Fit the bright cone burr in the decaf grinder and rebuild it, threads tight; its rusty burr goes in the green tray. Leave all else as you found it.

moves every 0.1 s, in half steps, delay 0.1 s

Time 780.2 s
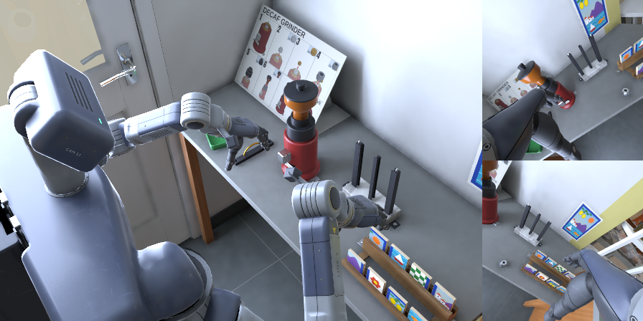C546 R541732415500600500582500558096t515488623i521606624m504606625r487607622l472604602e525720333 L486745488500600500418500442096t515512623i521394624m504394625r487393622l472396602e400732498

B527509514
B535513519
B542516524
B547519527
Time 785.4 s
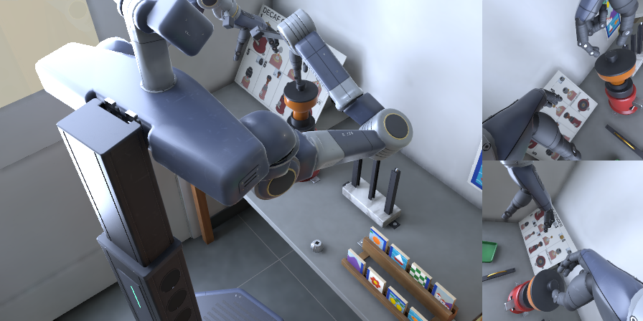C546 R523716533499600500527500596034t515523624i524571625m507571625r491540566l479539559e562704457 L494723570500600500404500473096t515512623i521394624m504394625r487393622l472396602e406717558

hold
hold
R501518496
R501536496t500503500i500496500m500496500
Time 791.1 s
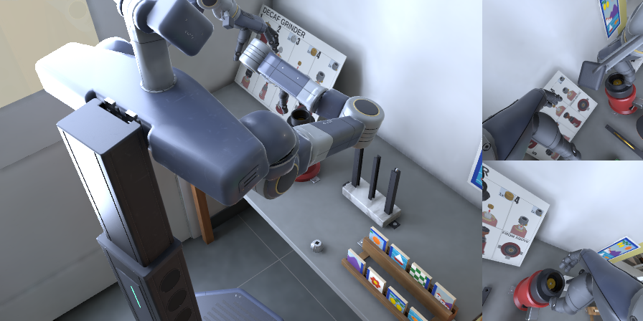C546 R523747532500600500599500515057t515511624i524582625m506583625r490540566l478539560e550705473 L494723570500600500404500473096t515512623i521394624m504394625r487393622l472396602e406717558

R501534498t500505500i500495500m500495500e502484504
R500520497t500504500i500500501m500499500e503486503
R500510497t501507499i500497500m500496499r500500499e502490501
Rt502521497i499489499m500490498r500500497l500500498e503492500
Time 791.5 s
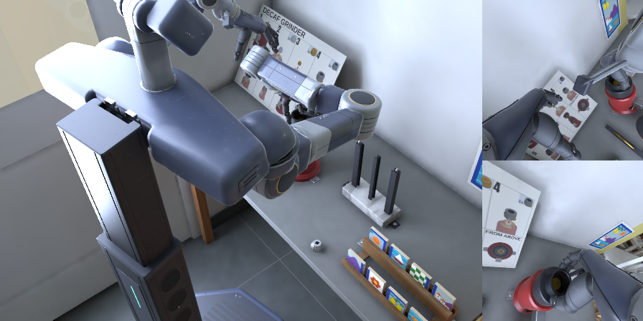C546 R523752532500600500599500511051t515514624i524580626m506580625r490540566l478539560e551702473 L494723570500600500404500473096t515512623i521394624m504394625r487393622l472396602e406717558

Rt503533492i498482497m500483496l501500497
Rt503536490i498481496m500482495r500500497
Rt503537489i498480496m500480495r500500497l501501497
R500500497500492500500r500500497
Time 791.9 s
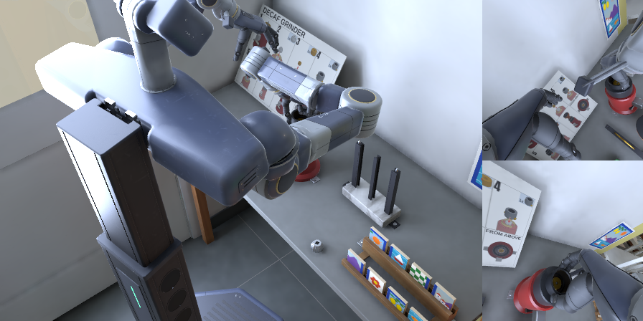C546 R523752532499600500599501511048t515516624i524578625m506579625r490540562l479539556e551701473 L494723570500600500404500473096t515512623i521394624m504394625r487393622l472396602e406717558

R500500497500454500500r500500497l500500498e530466475
R501500498500412500500r500501497l500500498e558450444
R498500499502390501500
R498500499502386501500t498538489m500483495r500501497l500501498
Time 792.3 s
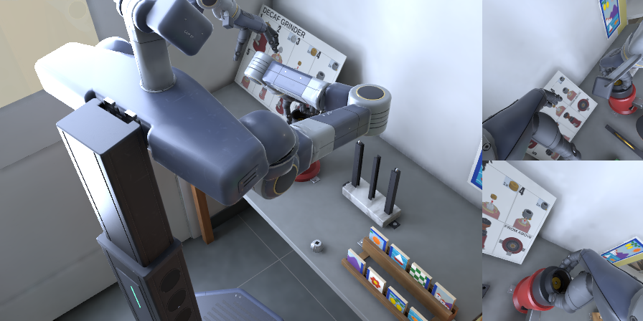C546 R524752532499600500586501551048t519515624i523578625m505578625r490540559l479540554e560694463 L494723570500600500404500473096t515512623i521394624m504394625r487393622l472396602e406717558

R498502499500388500500
R498502499501392498500e540488412
R500502497502404501500t500538489r500501499l500501499
R500502497502416501500
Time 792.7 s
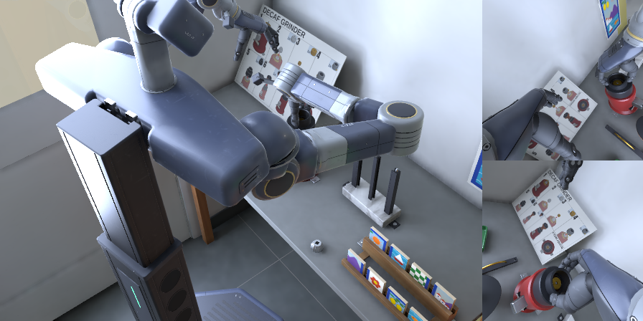C546 R523752532500600499515501599048t516516624i524578625m505578625r490541557l478541552e569692445 L494723570500600500404500473096t515512623i521394624m504394625r487393622l472396602e406717558

R500502497500422500500
R501502498500426500500m501482495r500502499l500500499
R500502500502430501500
R500502500502430501500
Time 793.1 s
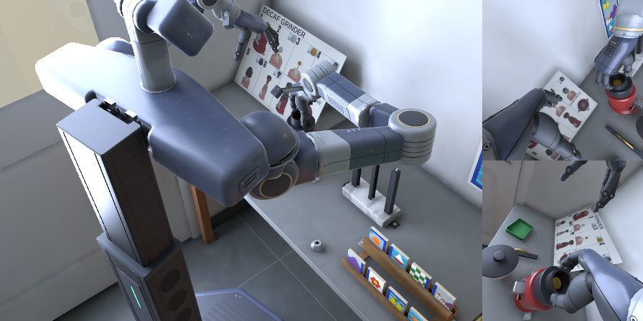C546 R523752532500600499461501592048t515515624i524578625m506578625r490543556l478542551e571692440 L494723570500600500404500473096t515512623i521394624m504394625r487393622l472396602e406717558

R500502500502424501500e491530521
R500502500500418500500
R500502500500412500500e478526552
R500504500500400500500
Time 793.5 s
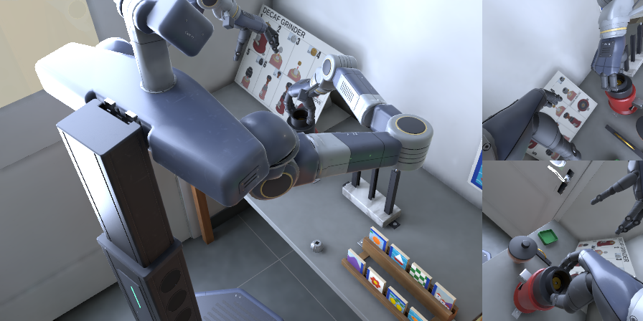C546 R523752532501600499421501561048t515515624i524578625m506578625r490544556l478542551e568698447 L494723570500600500404500473096t515512623i521394624m504394625r487393622l472396602e406717558

R500504500500392500500e457504591
R500504500500388500500
R497504500500386500500
R497504500499386502500e420482602
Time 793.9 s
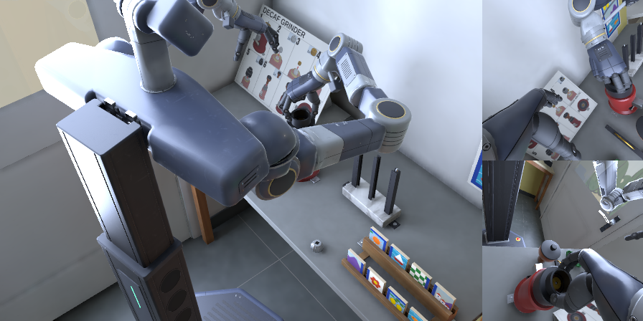C546 R524752532501600500401501487048t515515624i524578625m506578625r490544556l478542551e557698467 L494723570500600500404500473096t515512623i521394624m504394625r487393622l472396602e406717558

R497502500499398502500t500527494i498486498m500487497
R497502500500436500500t500508499i500496499m500496499
Rt500499500i500501500m500501500
R498502496500506500500t499498500i500502500m500502500
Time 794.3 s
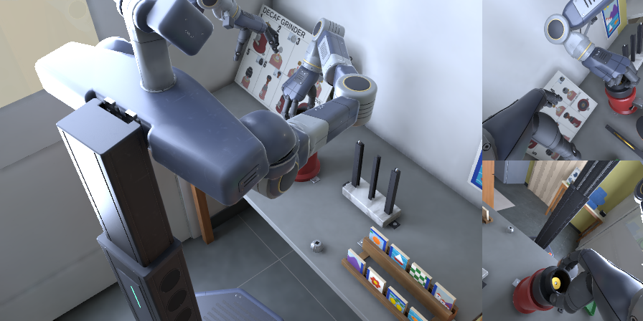C546 R524752532500600500425500434050t517515624i525579625m507579625r490544556l478542551e547695478 L494723570500600500404500473096t515512623i521394624m504394625r487393622l472396602e406717558

R498500496498530499500t498497500i499503500m500503500e517502485
R498500496500562500500t499496500i500504500m500504500
R501498496501588498500t500495500i500504500r500499502l500499501e562514429
R502498494500600500500t500498500i500501500m500501500r500498506l501498505
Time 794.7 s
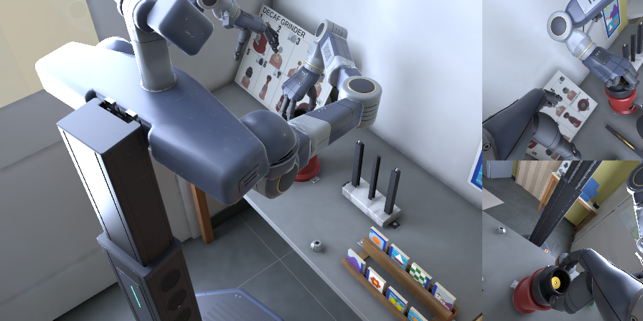C546 R523752532501600500405501470059t515509625i525584625m507584625r490543556l478541551e556697469 L494723570500600499404500473096t515512623i521394624m504394625r487393622l472396602e406717558

R499498494502602501500t500501500i499499500m500499500r500498504l501499504e559516408
R500498497502602501500r500498506l501499506
R500498497502602501500r500499505e542500410
R500498497502602501500r500499505l500499504
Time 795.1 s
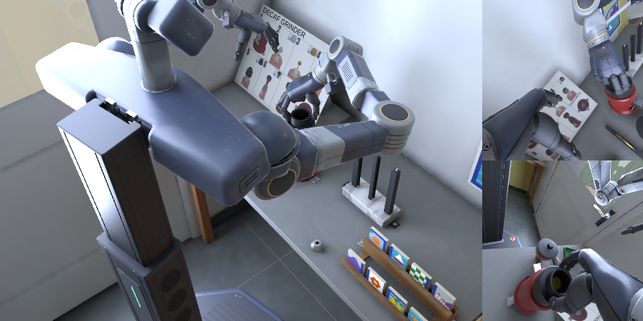C546 R524752532501600499407501536058t515510625i524583625m507583625r490541562l479539557e567698449 L494723570500600500404500473096t515512623i521394624m504394625r487393622l472396602e406717558

R500498497503596500500r500500502l500500502e525454443
R497498497503584500500e516434467
R497498497502572501500
R497498497502566501500e504472495
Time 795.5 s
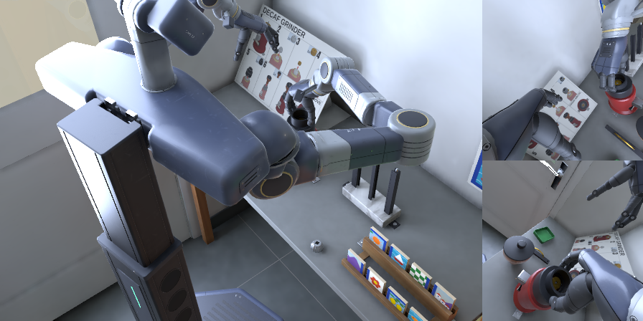C546 R523752532500600499450501586058t515510625i524583625m507583625r490540566l479539560e571687441 L494723570500600500404500473096t515512623i521394624m504394625r487393622l472396602e406717558

R498500496500566500500r500500501e500516500 Le504502501
R500500497500570500500e496558505
R500498500500574500500e488580518
R500498500500584500500
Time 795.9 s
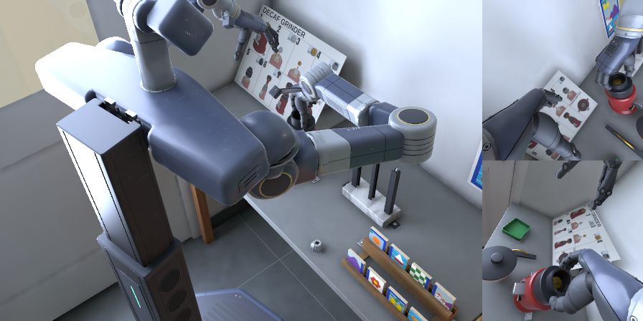C546 R523752532499600499498501600058t515510625i524583625m507583625r490540566l479539560e570696442 L494723570500600500404500473096t515512623i521394624m504394625r487393622l472396602e406717558

R500498500501594498500
R498498499501598498500
R498500499498602499500t500503500i500497500m500497500e451516592
R498500499498604499500t500505500i500495500m500495500
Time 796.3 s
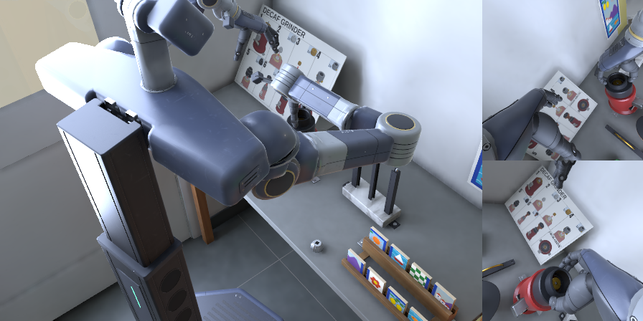C546 R523752532499600501569501572056t515511625i524582625m507582625r490540566l479539560e562702457 L494723570500600500404500473096t515512623i521394624m504394625r487393622l472396602e406717558

R500500497498598499500i500495500m500495500e441514583
R499500494498564499500t500499500i500495500m500498500
R499498494498526499500t501511499i500495500m499494499r500500499l500500499
Rt502526495i499489498m499487496r500500497l500500497
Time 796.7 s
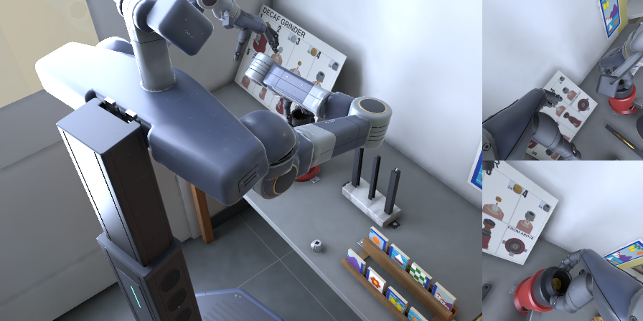C546 R524752532500600501595500532052t515512625i524578626m507580626r490540566l479539560e554704469 L494724570500600500404500473096t515512623i521394624m504394625r487393622l472396602e406717558

Rt504538489i498483496m499481494l501500497
R498500496498494499500t503536490i498482496r500500497
R500498497498458499500t503537489i498480496m500480494r500500497l501501498
R500498497499416502500l501500498e554482433
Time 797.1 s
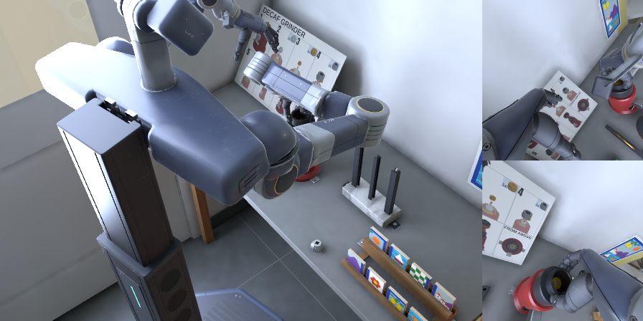C546 R523752532500600500593500537048t516516624i524578625m505579625r491540563l479539556e556704467 L494723570500600500404500473096t515512623i521394624m504394625r487393622l472396602e406717558

R501500496500394500500r500500497l500500498
R501500496500390500500l500500498e555484403
R500500497500396500500r499500497l500500498e546482408
R500500497502402501500e534466427
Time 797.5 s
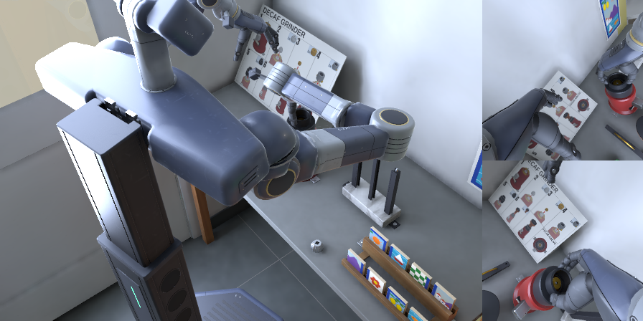C546 R523752532500600499541501591048t516516624i525578625m506579625r491540560l479540554e567699448 L494723570500600500404500473096t515512623i521394624m504394625r487393622l472396602e406717558

R500500497500410503500t502537489i497480496r500501498l500501498 Le497494503
R500500497499420502500
R500500497500424500500
R501500498502426501500r499501499l500501499
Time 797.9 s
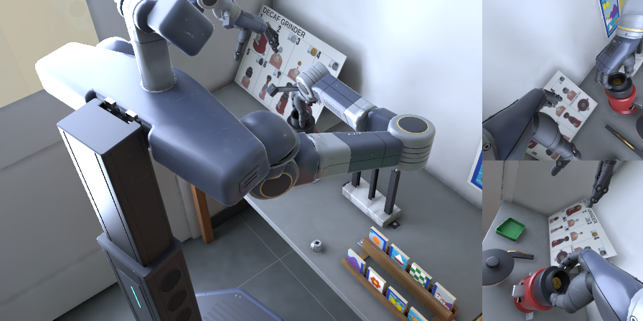C546 R523752532501600499471501596048t516516624i524578625m506579625r491541557l479541552e571695440 L494723570500600500404500473096t515512623i521394624m504394625r487393622l472396602e405716558

R501500498500426503500
R500500500500424500500e489526527
R500502500500414500500r500502499e484516546
R500502500500402500500
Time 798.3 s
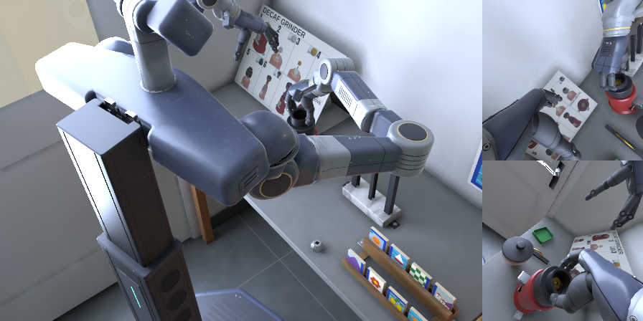C546 R523752532500600499423501564048t516516624i524578625m506579625r490542556l478542551e569699444 L494723570500600500404500473096t515512623i521394624m504394625r487393622l472396602e405716558

R498502499500394500500
R498502499500390500500e452496600
R498502499498388499500
R498502499498388499500e429476607
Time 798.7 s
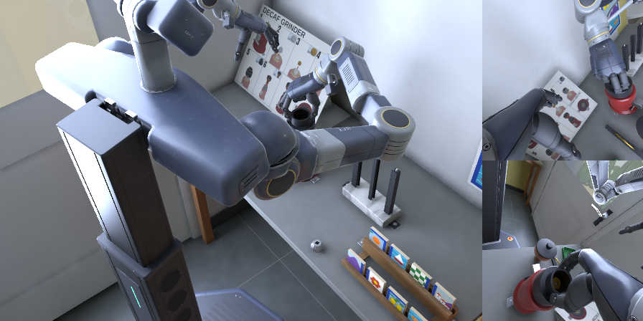C546 R524752532500600500401500488048t516516624i524578625m506579625r490543556l478542551e560699463 L494723570500600500404500473096t515512623i521394624m504394625r487393622l472396602e405716558

R498500499498412499500t500519497i499490499m500490498
R497500497498452499500t499500500i500499500m500499500
R497500497498490499500t499498500i500501500m500501500
R500500497498516499500t499498500i500503500m500503500
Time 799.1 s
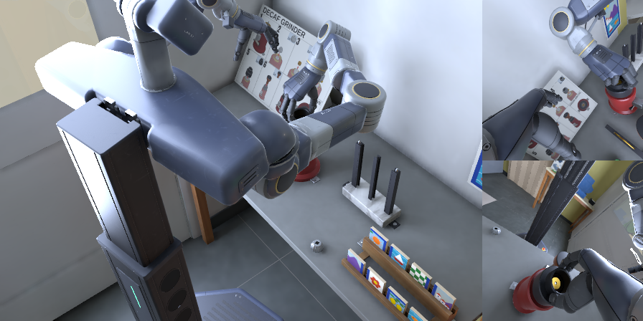C546 R523752532500600500413500451051t517513625i524579625m506579625r490543556l478542551e552697473 L494723570500600500404500473096t515512623i521394624m504394625r487393622l472396602e405716558

R500500497498546499500t499498500i500504500m500504500
R500500497500578500500t499495500i499505500m500505500r500499502l500499501e550514435
R501498496501600498500t499496500i499503500m500502500r500500504l501497503
R501498493500608500500t499499500i499500500r500499505l501498505e555516403
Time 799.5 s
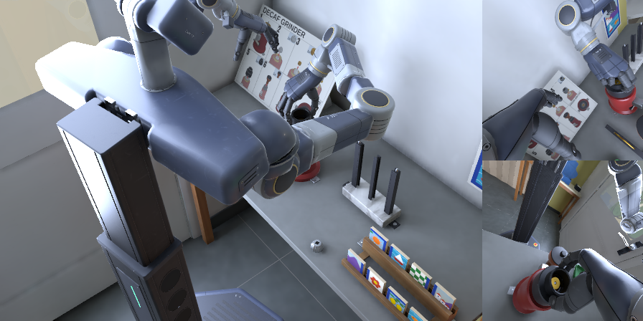C546 R523752532501600500400501490060t516509625i524584625m506584625r490542557l478541551e561700461 L494724570500600499404500473096t515512623i521394624m504394625r487393622l472396602e405717558

R499498494502608501500t499502500i500499500m500499500r500499503
R500498497502606501500r500497504l500500502e538486415
R498498499502598501500r500498503l500500502e529456439
R497498497500584500500r500499503
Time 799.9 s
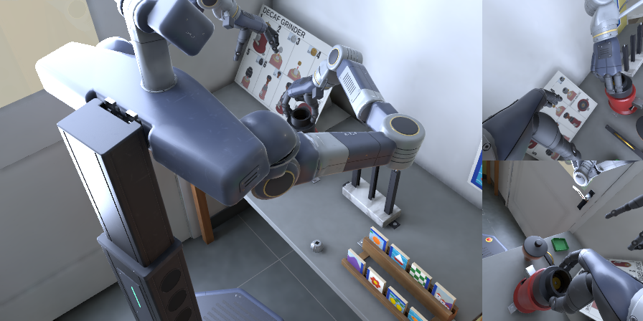C546 R524752532500600499429501571058t515510625i524583625m506583625r490540563l479539556e570696443 L494723570500600500404500473096t515512623i521394624m504394625r487393622l472396602e405716558

R498500496500576500500r500500502l500500502
R498500496500572500500r500500502e505472491
R497498497502570501500l500500502e498518499
R498498499502570501500e492556507
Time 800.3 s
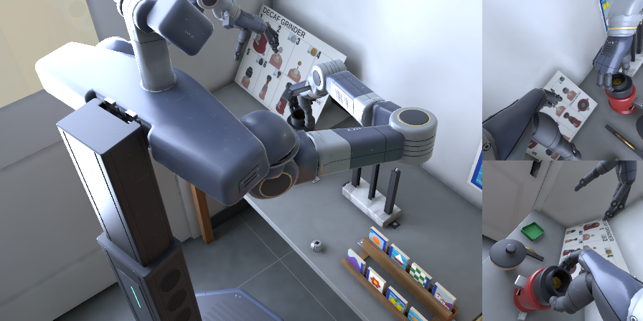C546 R523752531500600499470501595058t515510625i524583625m506583625r490540565l478539558e571691440 L494724570500600500404500473096t515512623i521394624m504394625r487393622l472396602e405717558

R500498500501576498500e483584517
R500500497501590498500e470582543
R501498498500604500500
R500500500500610500500e455522590
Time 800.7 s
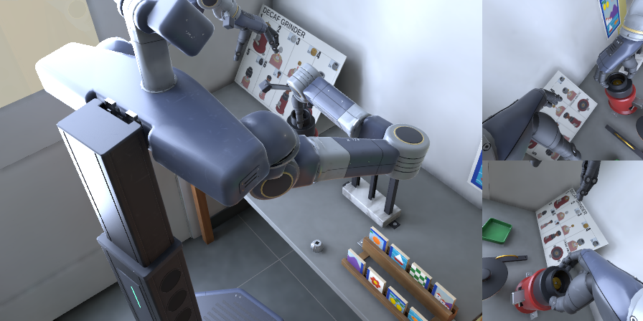C546 R523752531499600500531500595058t515510625i524583625m506583625r490540566l478539559e566706448 L494723570500600500404500473096t515512623i521394624m504394625r487393622l472396602e405717558

R498500499498610499500t500504500i500495500m500495500e447504601
R498500499498608499500e438502599
R498500496497592497500t500504500i500495500m500495500
R499500494497550497500t500499500i500495500m501500500
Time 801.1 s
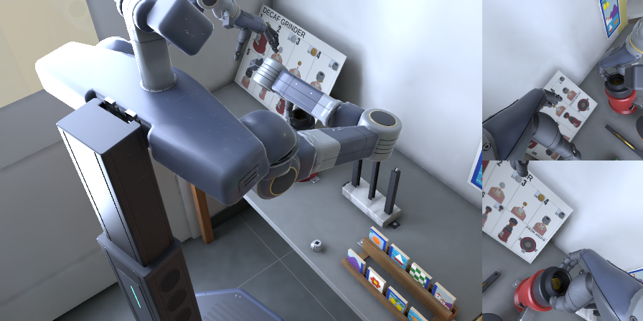C546 R523752532499600501590500545052t514512625i524579625m506580625r490540566l478539559e554708467 L494723570500600500404500473096t515512623i521394624m504394625r487393622l472396602e405716558

R499500494498516499500t501503500i500498500m500498500
Rt502518498i499492499m500491498r500501498l501500499
Rt503532493i498485497m499484496r500500497l501501497
R498500496498482499500t503537489i498481496m499481494r500500497
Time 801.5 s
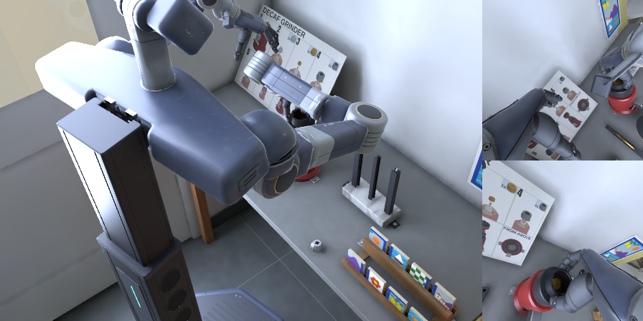C546 R523752532500600501595500531049t515514625i524578626m506579625r490540565l479539559e553708468 L494723570500600500404500473096t515512623i521394624m504394625r487393622l472396602e405716558

R500500497500440500500t503536490r500500497l501500497e538488456
R500500497499404502500t503537489i498478495m500479494r500500497l500500498
R501500496499390502500m500480494r500500497l500500498e563478407
R501500496500392500500t503537489r500500497l500501498
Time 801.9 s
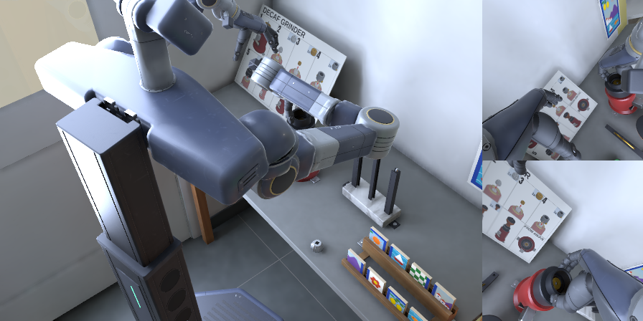C546 R523752532500600499560501580048t516515625i525577625m506578625r490540560l479540555e563705455 L494723570500600500404500473096t515512623i521394624m504394625r487393622l472396602e405717558

R500500497500400500500e538484418
R498502496499406502500i497479496r500501497l500501498e530470434
R500502497500412503500
R500502497502420501500
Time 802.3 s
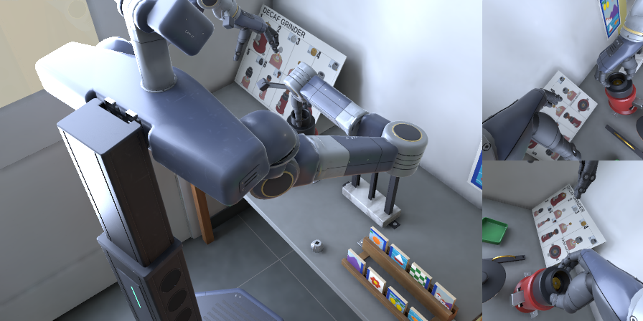C546 R523752532500600499492501600048t516515625i524578625m505578625r490541557l478541552e570700441 L494723570500600500404500473096t515512623i521394624m504394625r487393622l472396602e405716558

R500500497502424501500t501537489r499501499l500501499
R501502498499422502500
R501502498499422502500
R500502497500418500500r500502499e487512538
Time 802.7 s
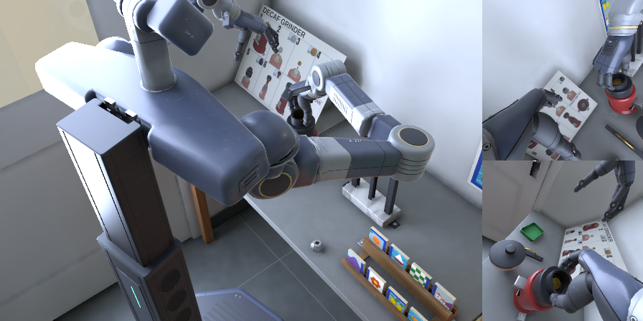C546 R523752532500600499445501584048t516515625i524577625m505578625r490542556l478542551e569702441 L494723570500600500404500473096t515512623i521394624m504394625r487393622l472396602e405716558

R500502500500410500500e482500557
R500502500498400499500
R500502500498394499500
R500502500497390500500e447486601
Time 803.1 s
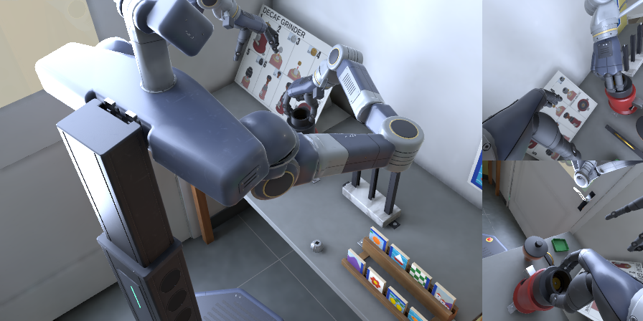C546 R523751532501600500402501519048t516515625i524577626m505578625r490543556l478542551e564702455 L494723570500600500404500473096t515512623i521394624m504394625r487393622l472396602e405716558

R498502499497388500500
R498502499498394499500t500529493i498484497m501485496e430474596
R498502499500432500500t500510499i499495499m500495499
R498502499498474499500t500499500i500501500m500501500
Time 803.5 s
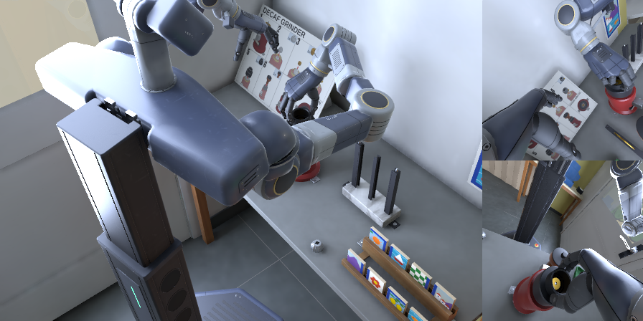C546 R523751532500600500412500452049t516514625i524578625m506578625r490543556l478542551e552698473 L494723570500600500404500473096t515512623i521394624m504394625r487393622l472396602e405716558

R498500499498504499500t499498500i500502500m499502500
R500500497498528499500t499497500i500503500m500503500
R500500497500564500500t499497500i500504500m500504500e541512449
R500500497501592498500t499496500i499505500m500505500r500498504l501498503
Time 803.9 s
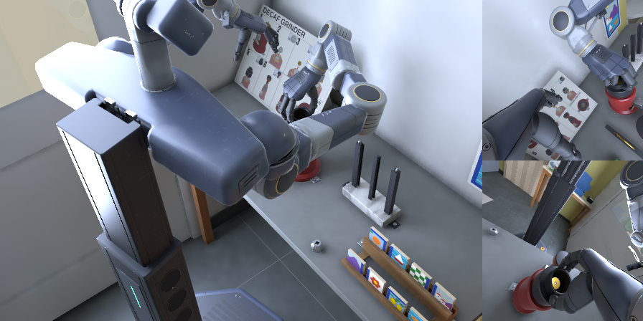C546 R523752532500600500407500464055t516511625i524581625m505581625r490543556l478542551e556699468 L494723570500600500404500473096t515512623i521394624m504394625r487393622l472396602e405716558

R499498494500606500500t499498500i499501500m501501500r500499503l500499503e557520407
R499496494500608500500t499500500r500498506l500498505
R499498494502604501500t500502500l500499503e540506409
R500498497502600501500r500500504l500500503
